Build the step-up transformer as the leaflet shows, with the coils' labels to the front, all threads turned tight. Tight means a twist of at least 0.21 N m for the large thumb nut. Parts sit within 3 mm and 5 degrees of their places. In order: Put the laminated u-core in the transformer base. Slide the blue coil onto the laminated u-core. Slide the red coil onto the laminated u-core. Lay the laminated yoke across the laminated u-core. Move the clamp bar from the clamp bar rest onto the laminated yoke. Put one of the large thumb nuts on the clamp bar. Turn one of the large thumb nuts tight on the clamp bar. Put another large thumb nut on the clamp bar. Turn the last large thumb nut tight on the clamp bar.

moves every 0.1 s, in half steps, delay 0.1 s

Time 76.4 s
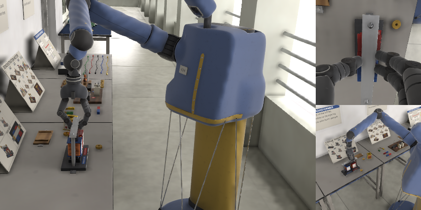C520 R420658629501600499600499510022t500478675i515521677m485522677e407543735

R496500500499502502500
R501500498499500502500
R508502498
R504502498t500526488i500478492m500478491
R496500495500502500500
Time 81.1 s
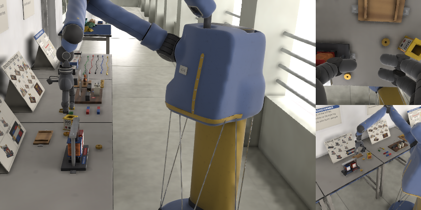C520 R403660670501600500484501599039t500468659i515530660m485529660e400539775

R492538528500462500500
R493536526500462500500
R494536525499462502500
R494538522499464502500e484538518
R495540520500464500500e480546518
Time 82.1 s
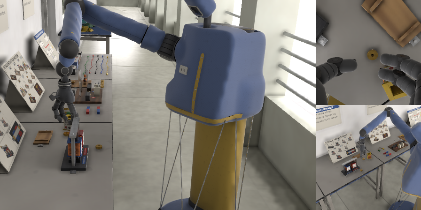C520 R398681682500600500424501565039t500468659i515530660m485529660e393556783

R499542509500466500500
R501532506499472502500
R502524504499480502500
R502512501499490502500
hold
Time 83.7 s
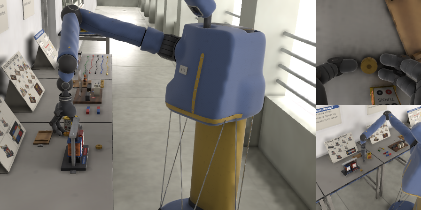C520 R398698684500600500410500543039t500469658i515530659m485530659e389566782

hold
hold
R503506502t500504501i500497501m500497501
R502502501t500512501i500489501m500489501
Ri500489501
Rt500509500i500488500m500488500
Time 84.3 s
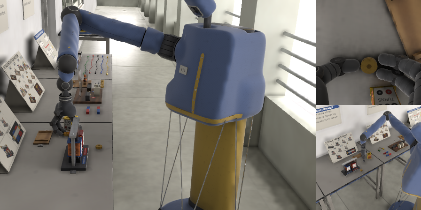C520 R398697684500600499410500543022t500478659i515522660m485522660e389566782

Rt500495500i500501500m500501500
R504504500t500498497i500500498m500500498
Rt500502496i500499497m500498497
Ri500497498m500497498
Rt500506499i500495499m500494499
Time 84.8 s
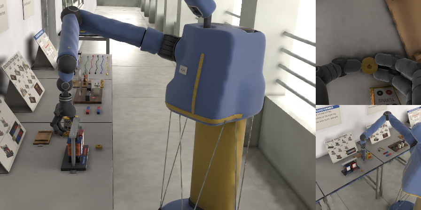C520 R398698684500600500410501543021t500477656i515520658m485520658e389566782

Ri500495499
Ri500495499
Rt500505498i500494499m500495499
Rt500506498
Rm500495499
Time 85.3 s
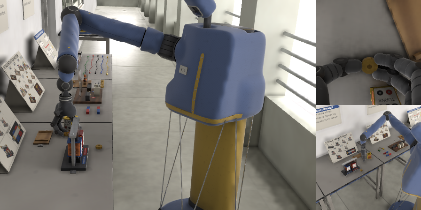C520 R398698684500600500410500543018t500478658i515519659m485518659e389566782

R503496499
R503490499
R502482501
R502478501
R503466499502494501500
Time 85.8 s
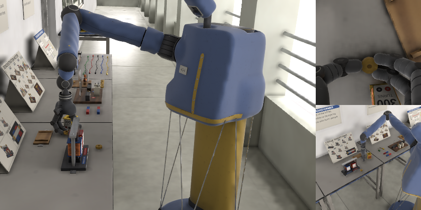C520 R398694684500600499410501543018t500478658i515519660m485518660e390565783

R505448496502486501500
R510426487500478500500
R515410479500472500500e518446494
R521404466500468500500e521438480
R528406454502466501500
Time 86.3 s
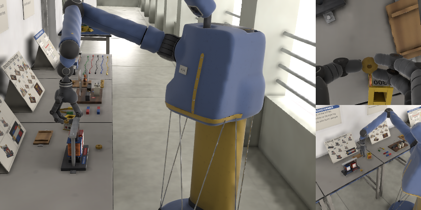C520 R400674680500600499403500523018t500478658i515519660m485518660e394553782

R535418444503466499500
R541428429501466498500
R545442422500468500500
R549456417502468501500e529462419
R545472422502472501500e528470421
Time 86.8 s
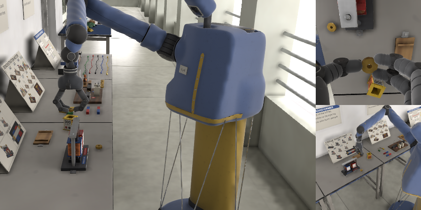C520 R411657661500600500400500493018t500478658i515519660m485518660e400540765

R538486439500478500500e519484439
R522496464498488499500
R511500486498494499500
hold
hold
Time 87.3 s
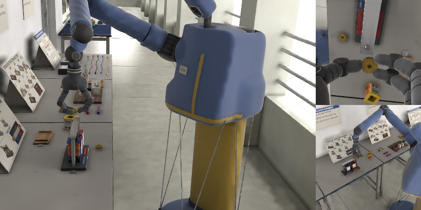C520 R416655652500600500402500482018t500478658i515519660m485518660e403538757

hold
hold
R502502497
hold
hold
hold
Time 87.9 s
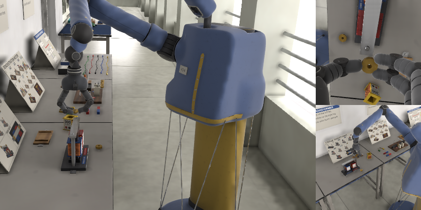C520 R416655652500600500402500482018t500478658i515519660m485518660e403538756

R509504485
R515508472
R516512470
R513514480
R507512493
R503510499
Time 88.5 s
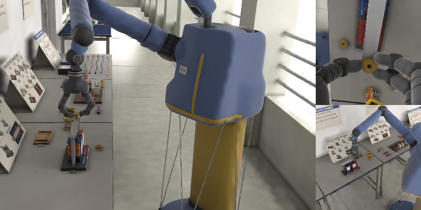C520 R418658646500600500402500482018t500478658i515519660m485518660e404540750

R502506501
hold
hold
R502504501500542500500
R502504501500584500500e490520501
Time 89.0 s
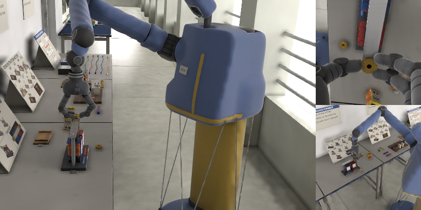C520 R418658646500600500401500485018t500478658i515518660m485517659e403541750

R502504501500598500500
R502504501499598502500
R501504503499598502500
R502504504500598500500
R501504503500600500500e492520498
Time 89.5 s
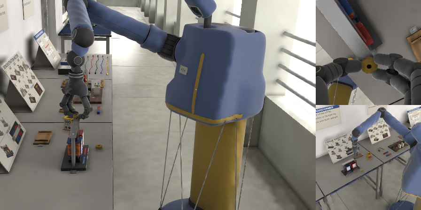C520 R418659646500600499433500574017t500477658i515518659m485517659e400548751

R502504504500598500500
R502502504500598500500
R502504504500596500500
R502504504502598501500e492520498
R502504504500598500500
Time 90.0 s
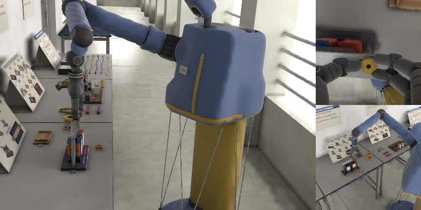C520 R418659646500600500515500599017t500477658i515517659m485516659e398553751

R502502504500594500500e500500500
R502502504500590500500e506484501
R502502504501594503500
R504502505500596500500e496514500
R504504505500594500500
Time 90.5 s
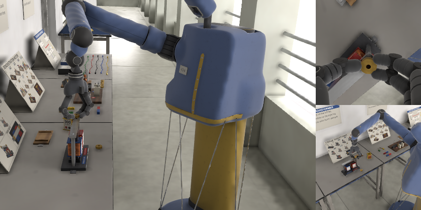C520 R418659646499600500580500559017t500477658i515517659m485516659e398553751

R504502505500590500500e502496501
R504502505499592502500e506484499
R504502505499594502500
R504502505500596500500e493518500
R502502504500594500500e496516500
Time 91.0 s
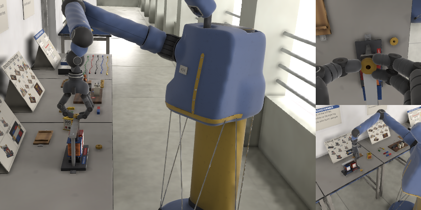C520 R418659646500600500598500478017t500477658i515516659m485517659e397553751

R505502503499592502500e506488499
R505502503499592502500e504486500
R505500503500594500500
R503502502500596500500e493518500
R503502502500594500500e497510501
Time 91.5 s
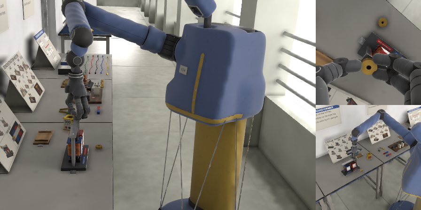C520 R418659646500600500540500408017t500478658i515517659m485518660e397554751

R503502502499592502500e507484500
R503502502499592502500
R503500502500596500500e497506501
R503502502500598500500
R503502502500598500500
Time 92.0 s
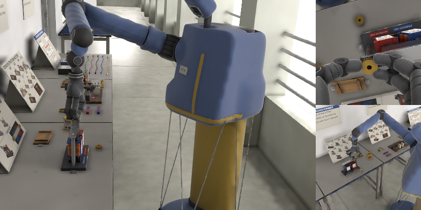C520 R418659646500600500464500407017t500478658i515517659m485518660e397554751

R503500502500590500500e494516499
R503500502500554500500e501498498
R503498502e508482498
R502496501e510478499
R502494501e508480498
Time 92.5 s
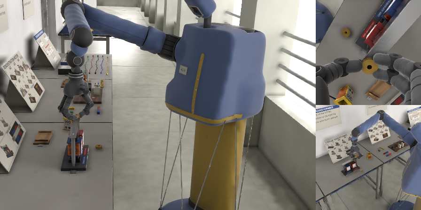C520 R418659646500600500423500436017t500479658i515518659m485518660e398552751

Re504486500
hold
hold
Rm500494497
Rt500503499i500498499m500497499e504490500
R503498502t500499500i500501500m500501500
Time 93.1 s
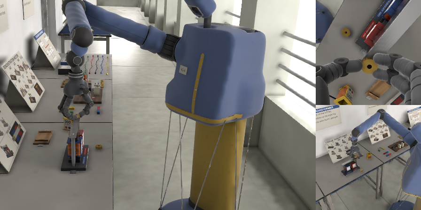C520 R418659646500600500423500436017t500478658i515518660m485518660e399550751

Rt500498500i500502500m500502500
R502500501500494500500t500497500i500503500m500503500e508482498
R502498501500462500500t500496500i500503500m500503500e515470495
R503498499500428500500i500505500m500505500e515468498
R503498499500410500500i500505500
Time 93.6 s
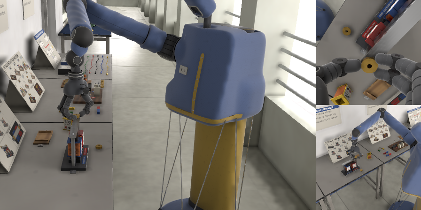C520 R418658647500600500437500423025t500475659i515522660m485522660e401544751

R502498501500406500500i500503500e511478497
R502498501500404500500i500501500
R502498501500404500500e514476497
R503502499500402500500
R503500499500406500500e504494498
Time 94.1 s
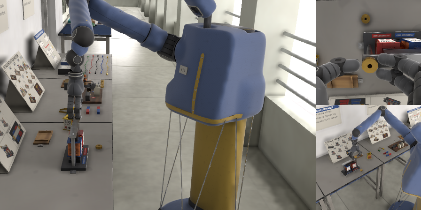C520 R418658647500600500520500402030t500473659i515526660m485525660e405538750

R503500499500410500500
R503500499500410500500e509484496
R504500500500404500500
R504500500500400500500e516474493
R502500501500400500500
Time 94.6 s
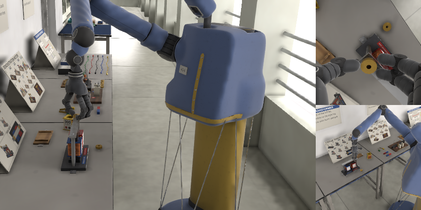C520 R418658647500600500588500453030t500473659i515526660m485525660e407534749

R503500499500400500500e520472491
R503500499500400500500
R503498499500400500500e522472490
R503500499500400500500
R503500499500400500500e522472490
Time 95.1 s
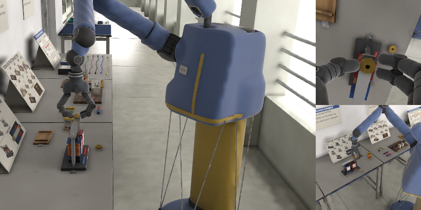C520 R418658647500600501590500543030t500473659i515526660m485525660e413526747

R503502499500398500500
R503500499500400500500
R504500500500398500500e525472490
R504500500500400500500
R504498500500400500500t500501500e528470489
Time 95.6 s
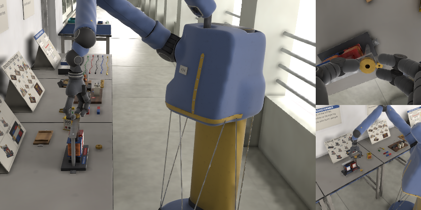C520 R418658646500600501509499600030t500473659i515526660m485525660e420518744

R503500499500398500500
R503500499500398500500e530472486
R503502502500398500500
R503500502500400500500e533472485
R503500499498400499500
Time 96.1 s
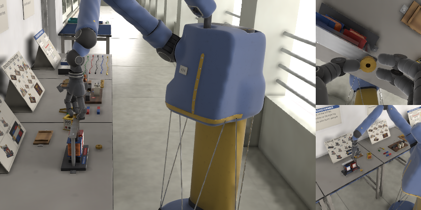C520 R418658646499600500431499572029t500474659i515526660m485525660e428510740

R503500499500402500500i500499500m500499500
R502502501500404500500i500490500m500490500e512492491
R503502499501404498500i500498500m500498500e499502497
R503504499501434498500t500504499i500498499m500498499e473522509
R503502499500510500500t500507497i500498498m500499498e426562532
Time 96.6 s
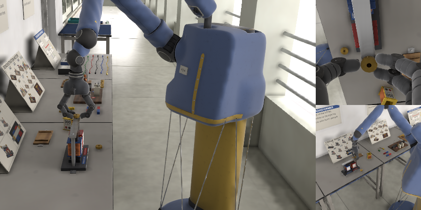C520 R418659646500600500401500489025t500474659i515522660m485521660e430509739

R502502501499574502500t500509496i500495497m500495497e409582541
R501502503499602502500
R503500499502606501500t500507498m500496499
R503500499502606501500
R500502500500604500500i500496499
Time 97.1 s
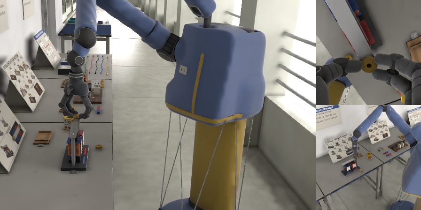C520 R419659646500600500419500558018t500478658i515520659m485517658e415524746

R499502502500602500500t500507497m500498499e478530510
R501502503500604500500
R501502503501604503500
R500502504499604502500e480530506
R501502506500602500500
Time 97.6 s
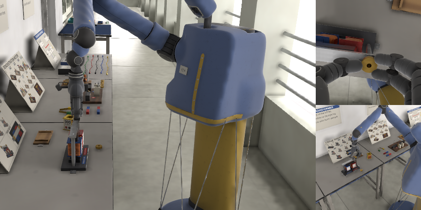C520 R418659646499600500508500600017t500478658i515519659m485517658e409532748

R501502506500602500500
R501502506500600500500e483528504
R503502507500600500500
R503502507500600500500
R503502507500600500500e485526502
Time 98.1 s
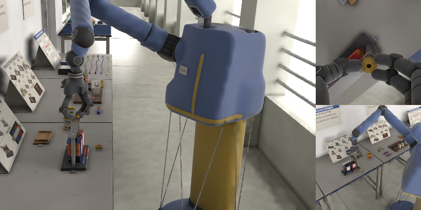C520 R418659646500600500579500561017t500478658i515519659m485517658e404540750

R506502506502598501500
R506502506502600501500
R506502506499598502500m500497499e488526504
R506502506499600502500e490520505
R507502504499598502500e489522503
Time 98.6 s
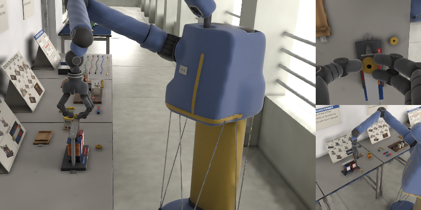C520 R417659646500600500597500476017t500478658i515518659m485517658e401545750

R507502504500598500500e487526502
R508502502500598500500e489524503
R508502502499598502500e490524501
R506502501499598502500e491522499
R506502501500598500500
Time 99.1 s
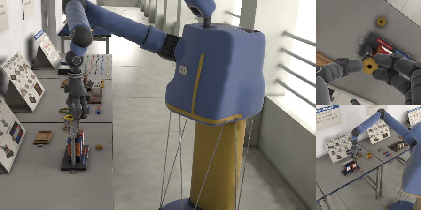C520 R418659646500600500541500409017t500479658i515519659m485518658e398551751

R506502501500598500500
R507502500499596502500e495514497
R506502499501592503500e509482494
R506502499502594501500e508484495
R504502500500596500500
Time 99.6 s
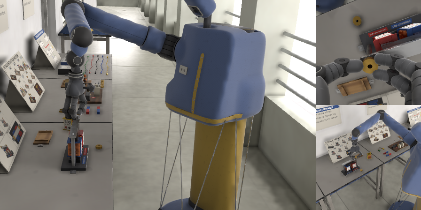C520 R418659647499600500456500410017t500480658i515520659m485518658e398552751

R503502499500580500500t500503499i500498500m500497499e493516500
R503502499500542500500t500501500i500499500m500499500
R503502499t500499500i500501500m500501500
Rt500497500i500503500m500503500
R502502501500500500500t500496500i500504500m500504500
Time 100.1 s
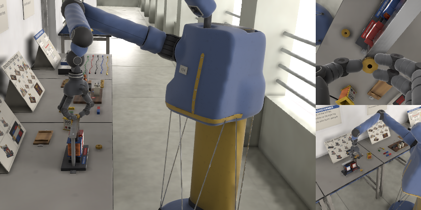C520 R418659647500600500421500439019t500478658i515520659m485519658e397554751

hold
R503500499i500503500
hold
Rt500499500i500501500m500502501
hold
Rm500502501
hold
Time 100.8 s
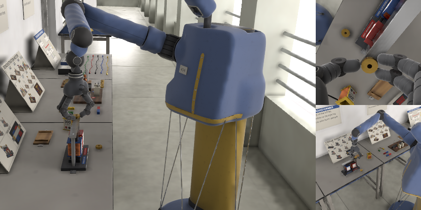C520 R418659647500600500421500439028t500474658i515525660m485524660e397554751

hold
R503500499500462500500e518458497
R503498499500424500500e525444497
R504494500500406500500
R503500502500404500500e510478499
R502500501500404500500
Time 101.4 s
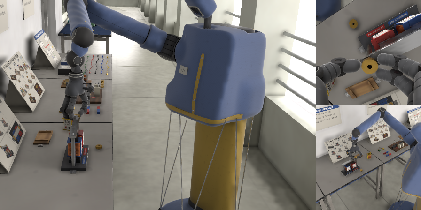C520 R418659646500600500473500404028t500474658i515525660m485524660e401545751

R502500501500404500500e511478497
R503500499500404500500
R503498499500402500500e514476497
R504500500500402500500
R504500500500406500500
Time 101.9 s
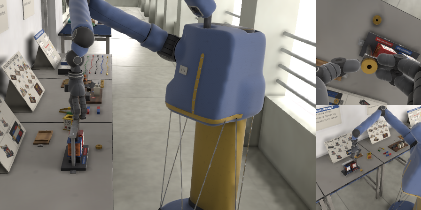C520 R418658647500600500559500419028t500474658i515525660m485524660e405538750

R503500499500408500500
R501500498500410500500
R503500499500406500500
R503500499500404500500
R502500501500402500500e517476492
